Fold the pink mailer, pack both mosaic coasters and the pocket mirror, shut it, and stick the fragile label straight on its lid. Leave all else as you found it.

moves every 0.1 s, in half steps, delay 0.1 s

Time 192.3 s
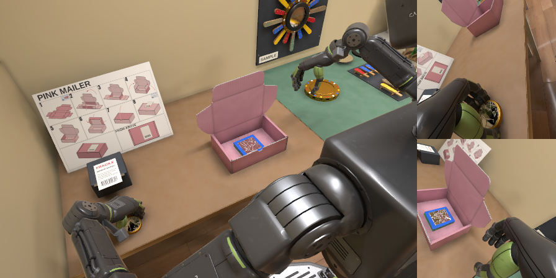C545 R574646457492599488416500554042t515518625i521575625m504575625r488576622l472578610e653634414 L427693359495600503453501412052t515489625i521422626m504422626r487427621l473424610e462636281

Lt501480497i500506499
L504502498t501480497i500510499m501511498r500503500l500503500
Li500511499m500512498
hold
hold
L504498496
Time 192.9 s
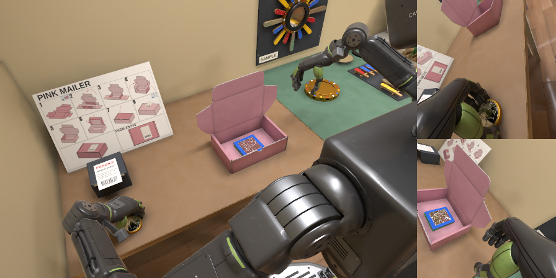C545 R574646457492599488416500554042t515518625i521575625m504575625r488576622l472578610e653634414 L427693359495600503453500412049t515486624i521421625m503422625r487428622l473426609e462636280

L504480498
L504456500
L513440511500502500500
L528442526500506500500
L553452551500510500500t500479497
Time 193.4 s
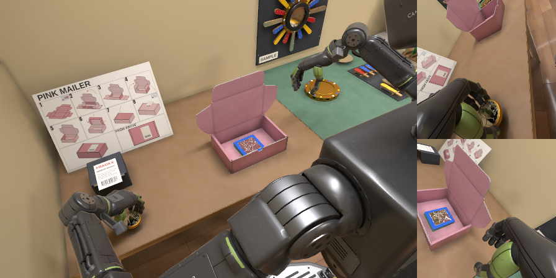C545 R574646457492599488416500554042t515518625i521575625m504575625r488576622l472578610e653634414 L429684360495600503452500412049t515486624i521422625m503422626r487428622l473426609e461633279

L573466574500514500500
L588472588500516500500
L593474594500518500500
L593472594502518500500
L595472592502518500500
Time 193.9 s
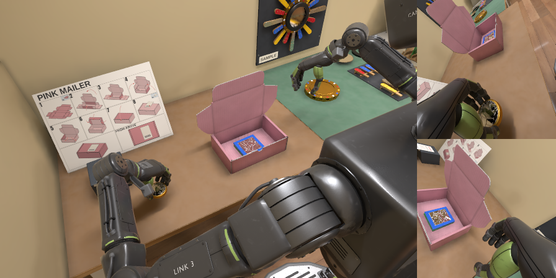C545 R574646457492599488416500554042t515518625i521575625m504575625r488576622l472578610e653634414 L449676382495600503440499420049t515486625i521422625m503422626r487428622l473426609e459636291

L597472592500518500500
L596474590500518500500
L602478587502518500500
L608482581502518500500
L613488572502520498500
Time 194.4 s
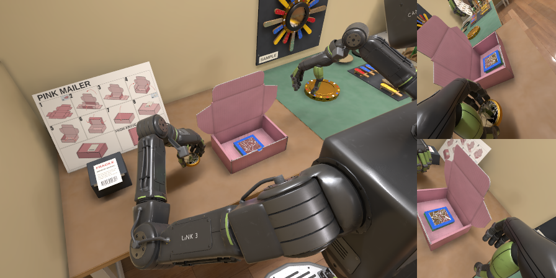C545 R574646457492599488416500554042t515518625i521575625m504575625r488576622l472578610e653634413 L476670406496600504427499431049t515486625i521422625m503422626r487428622l473426609e463642316

L616492564500520498500t499479496i499509499
L620494562500520500500
L618496558502520500500
L609502554502518500500
L595510550502516500500
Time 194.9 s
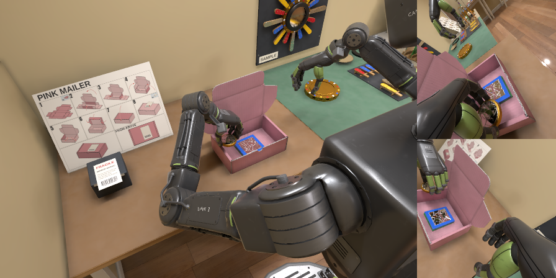C545 R574646457492599488416500554042t515518625i521575625m504575625r488576622l472578610e653634413 L507669424497600504416500446049t514486624i521421625m503422626r487428622l473426609e474644339

L574528544502510500500
L554548537
L533564527500502500500
L517566515
L507552505
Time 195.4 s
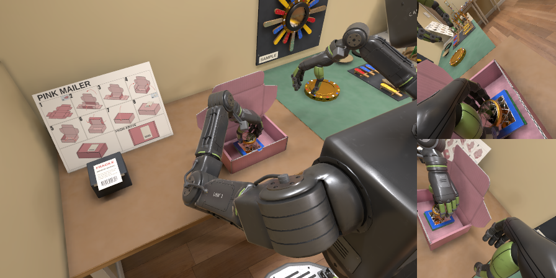C545 R574646458492599488416500554042t515518625i521575625m504575625r488576622l472578610e653634413 L523681434497600504412499452049t514486624i521421625m503422626r487428622l473426609e487646351

L500534500
L498516498
hold
hold
L500502496500500500500
